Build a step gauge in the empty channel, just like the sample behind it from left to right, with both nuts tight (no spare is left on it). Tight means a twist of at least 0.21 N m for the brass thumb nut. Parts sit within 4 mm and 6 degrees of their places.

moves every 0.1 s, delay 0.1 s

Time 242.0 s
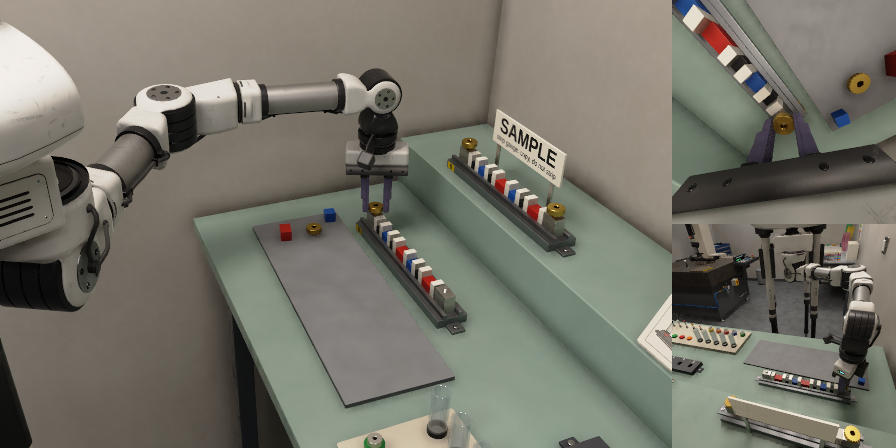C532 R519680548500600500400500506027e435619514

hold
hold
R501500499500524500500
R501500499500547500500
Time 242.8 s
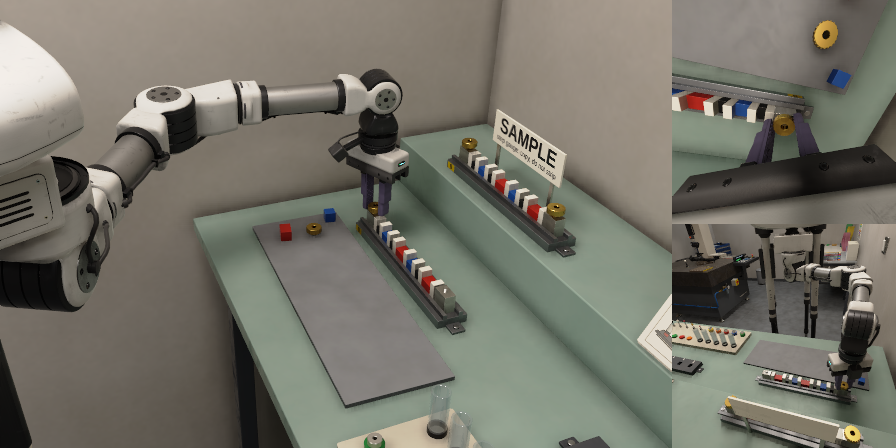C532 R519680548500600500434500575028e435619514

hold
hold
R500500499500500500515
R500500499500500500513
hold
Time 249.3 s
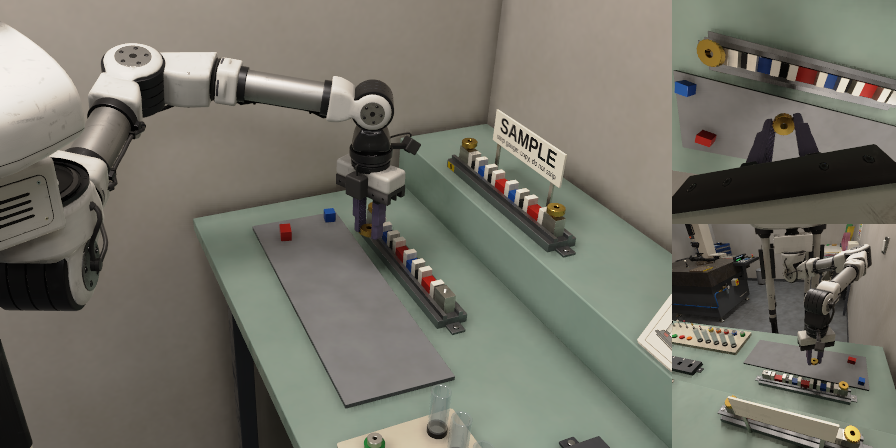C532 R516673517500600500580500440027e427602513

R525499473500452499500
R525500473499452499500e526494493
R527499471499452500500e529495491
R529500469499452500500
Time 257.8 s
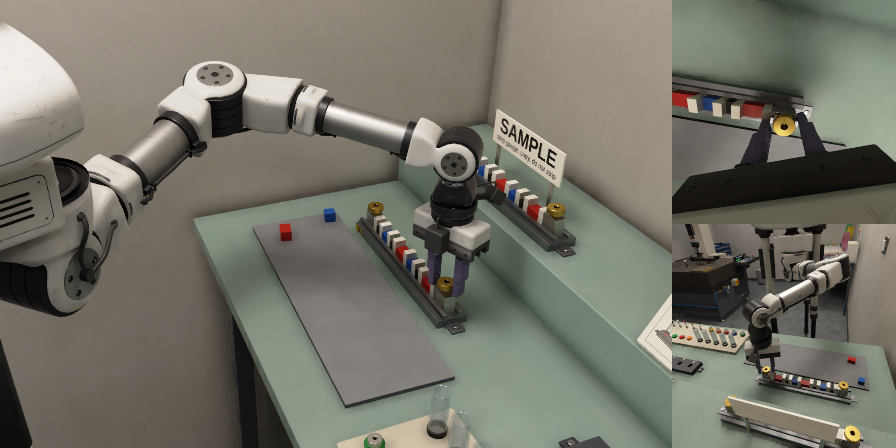C532 R544679487500600500579500438037e457607505

R500500499499437500500
R500500500499438500500
R501500500500438500500
R500500500500441500500e502491496
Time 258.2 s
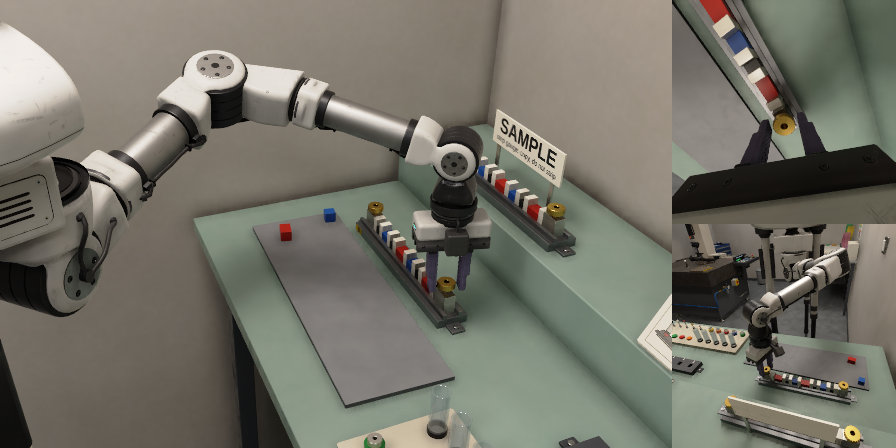C532 R544679487500600500598500521037e457602503

R500500500499462500500
R499500501499484500500
hold
R500500500
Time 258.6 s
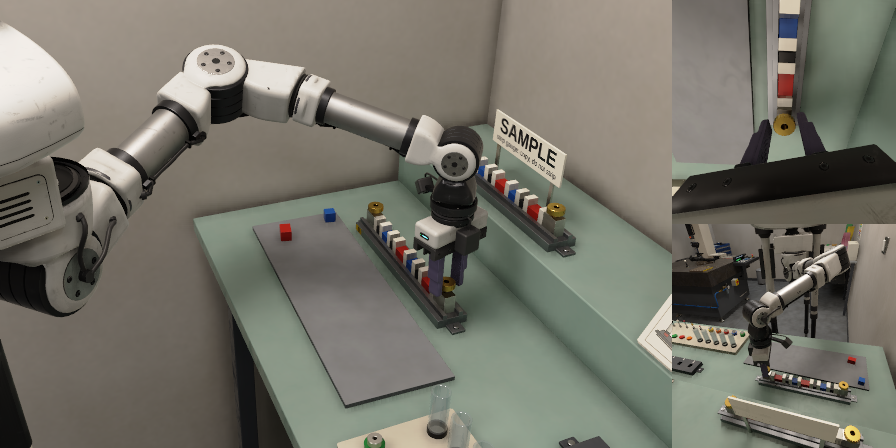C532 R544679487500600500578500562036e457600502

hold
hold
R500500500500500500479
hold
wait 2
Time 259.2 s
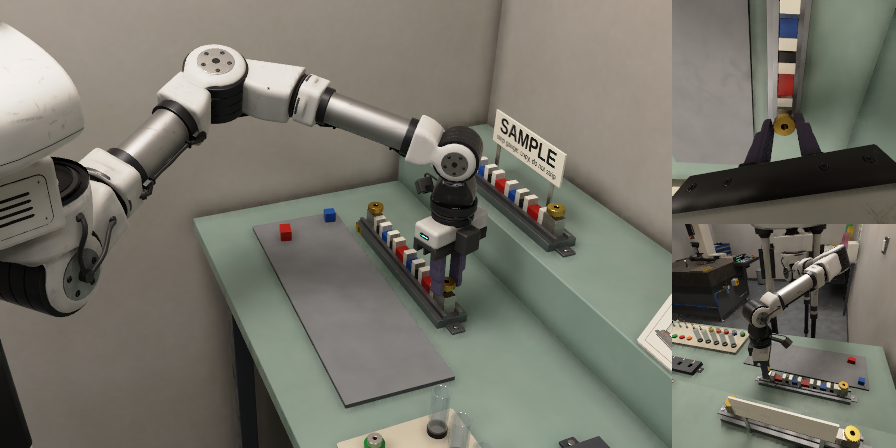C532 R544679487500600500578500562027e457600502

hold
hold
R500500500500505500500
R500500500500525500500
R500500500501547500500
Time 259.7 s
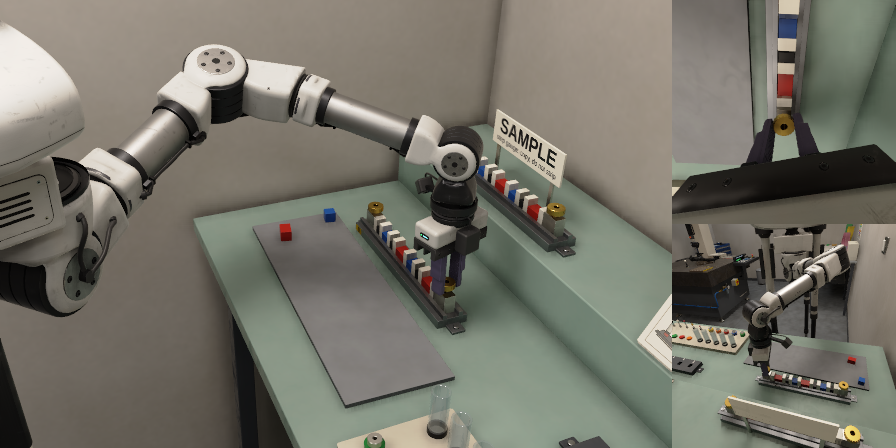C532 R544679487500600500580500560027e457600502

R500500500501559500500
R500500500501562500500
R500500500501563500500
R500500500501563500500
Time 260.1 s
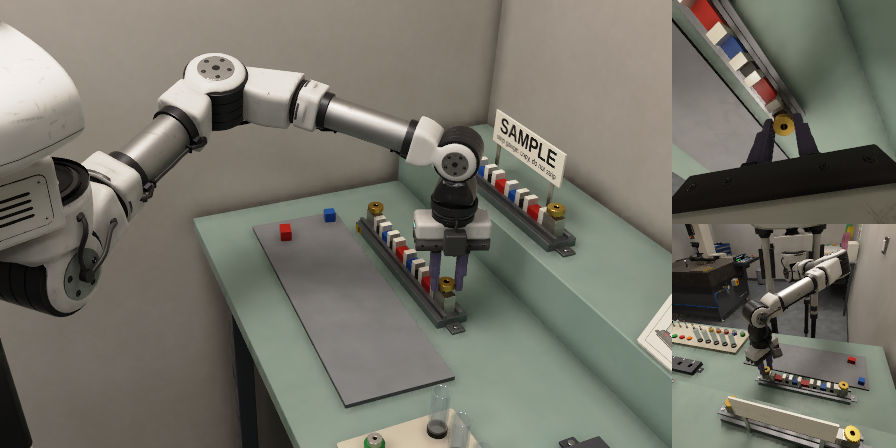C532 R544679487500600500600500491027e457604504

R500500500501563500500
R500500500501562500500
R500500500501562500500
R500500500501563500500
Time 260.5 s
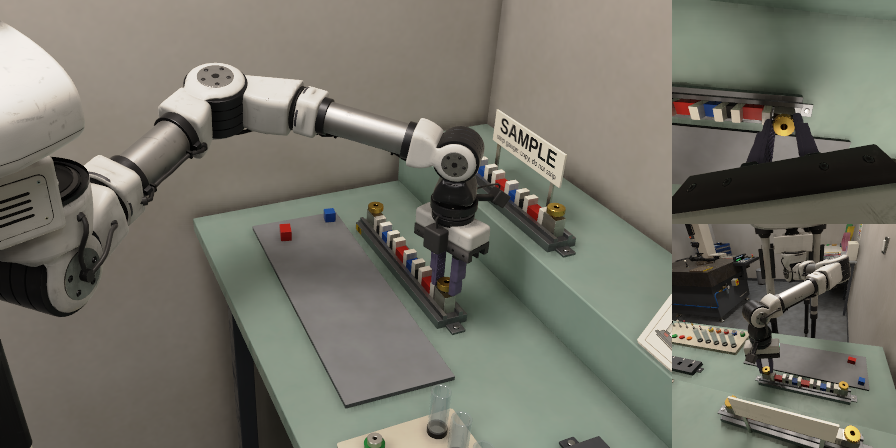C532 R544679487500600500557500418027e457608505

R500500500501563500500
R500500500501563500500
R500500500501563500500
R500500500501563500500
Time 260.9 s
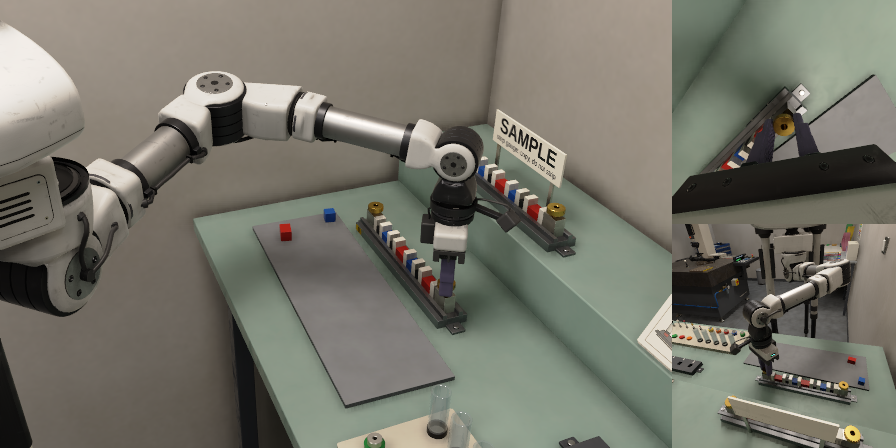C532 R545679487500600500473500404027e456611506

R500500500501562500500
R500500500502562500500
R500500500502563500500
R500500500501563500500
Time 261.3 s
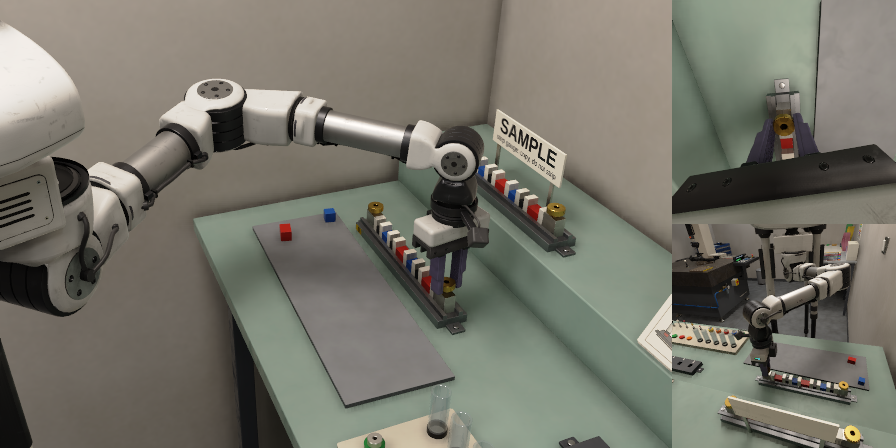C532 R544679487500600499409500459027e456614506

R500500500501563500500
R500500500501563500500
R500500500501563500500
R500500500501562500500
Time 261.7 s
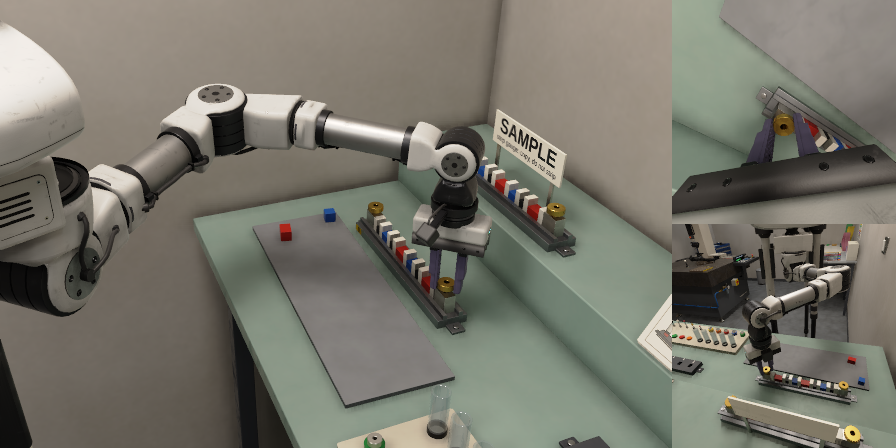C532 R544679487500600500411500545026e457616506

R500500500501562500500
R500500500501559500500
R500500500500539500500
R500500500500516500500
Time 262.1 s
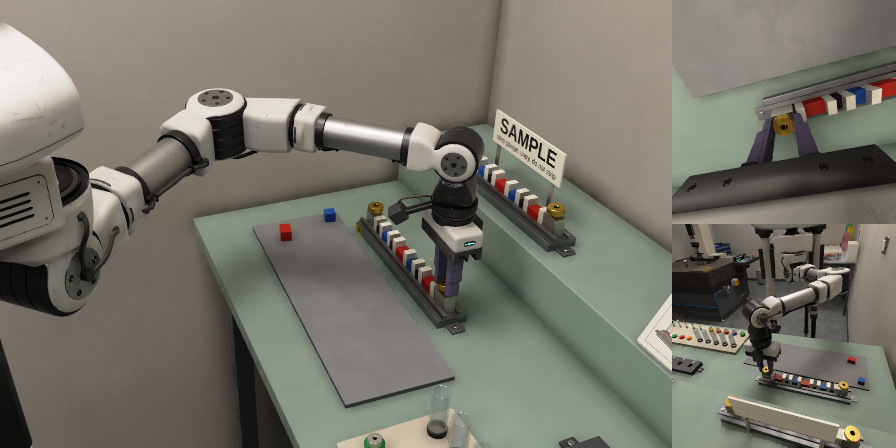C532 R545679487500600500475500597026e456618507

hold
hold
R500500500500500500514
R500500500500500500510
hold
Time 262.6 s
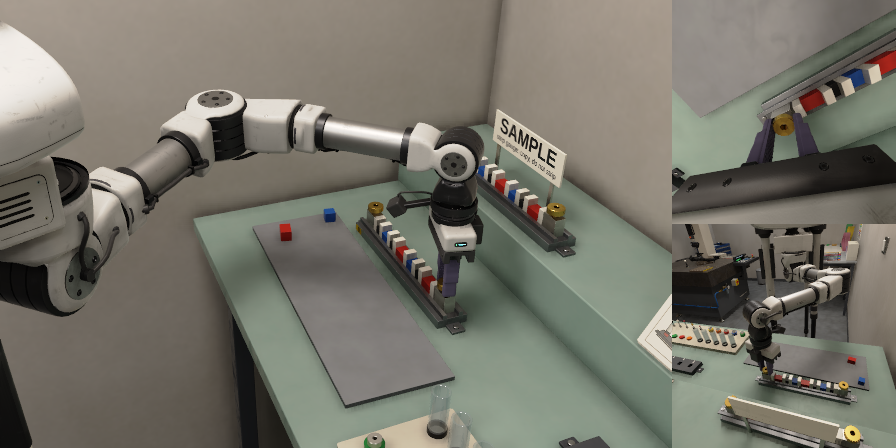C532 R545679487500600500489500599026e456618507

hold
hold
hold
hold
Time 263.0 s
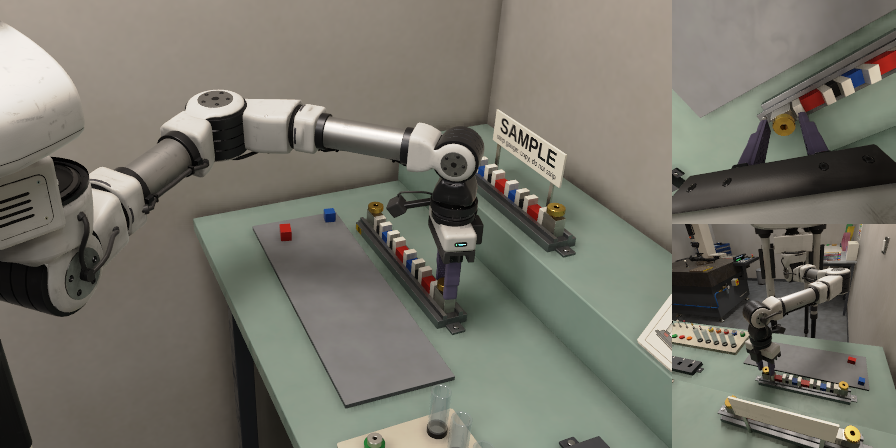C532 R545679487500600500489500599040e456618507

hold
R500500500500496500500
R500500500500476500500
R500500500500453500500
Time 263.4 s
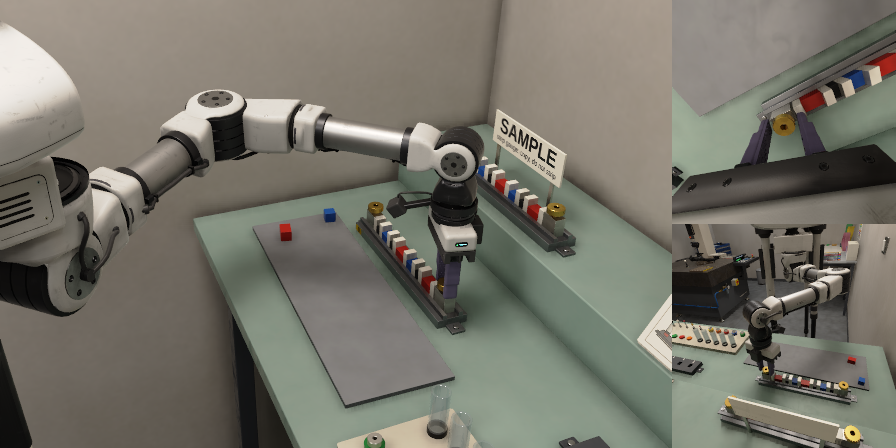C532 R545679487500600500485500599036e456618507

R500500500500441500500
R500500499499438500500
R500500499499438500500
R500500500499438500500
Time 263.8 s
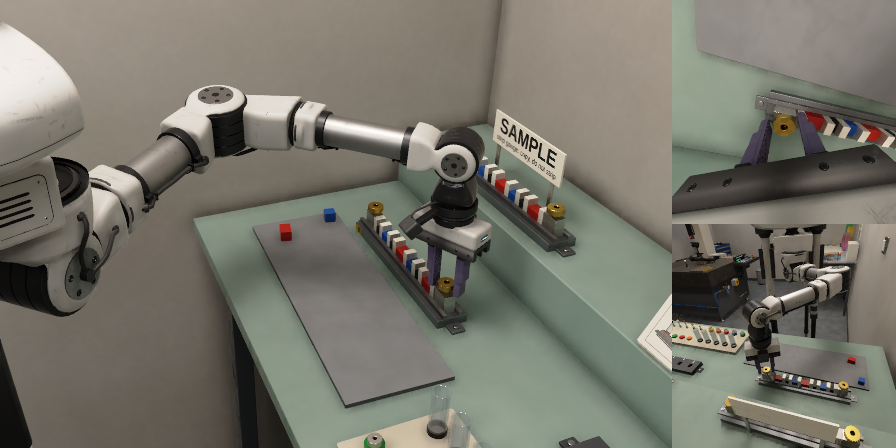C532 R544679487500600500418500557036e457616506

R500500500499438500500
R500500500499437500500
R500500500499437500500
R500500500500438500500
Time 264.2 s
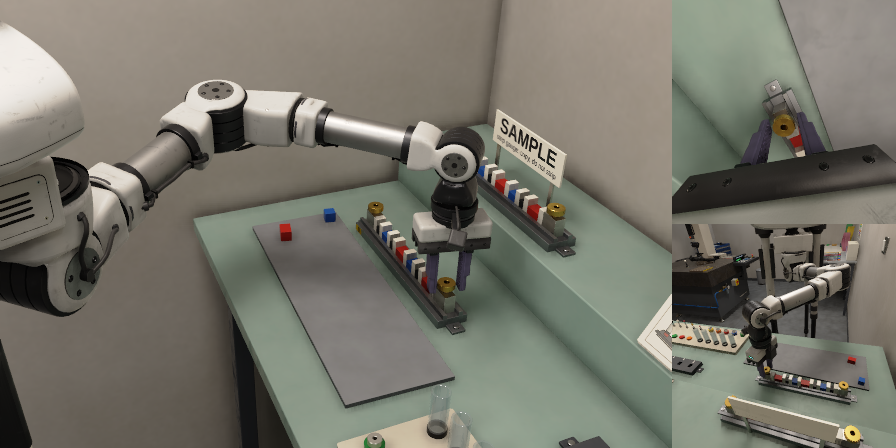C532 R544679487500600500404500473036e457614506

R500500500500438500500e498497500
R500500500499438499500
R500500500499438499500
R500500500499438500500
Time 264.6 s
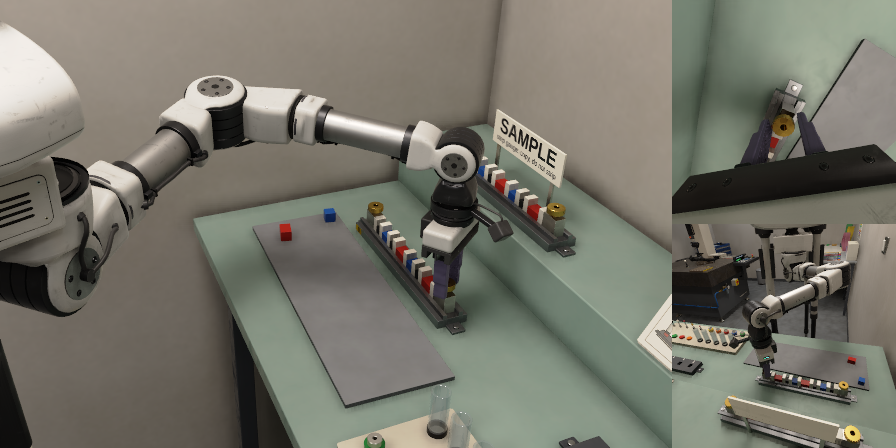C532 R545679487500600500458500409036e457612506

R500499500499438500500
R500500500499438500500
R500500500499438500500
R500500500499437500500
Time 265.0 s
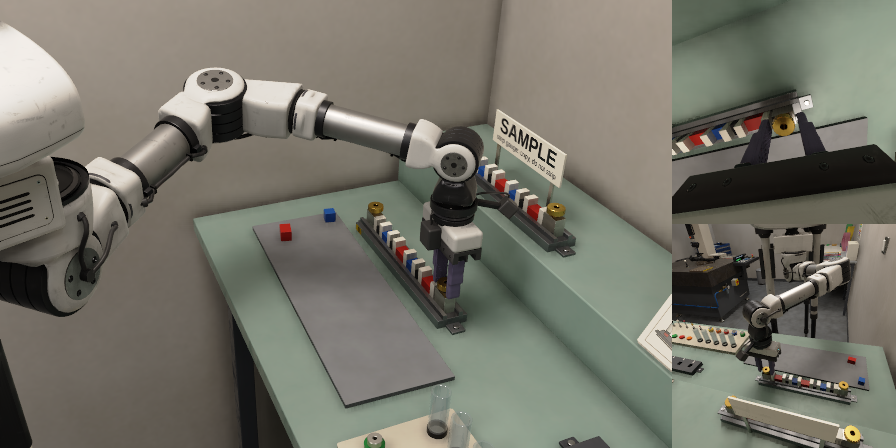C532 R544679487500600500543500410036e457609505

R500499500500437500500
R500500500500438500500
R500500500499438500500
R500500500499438500500
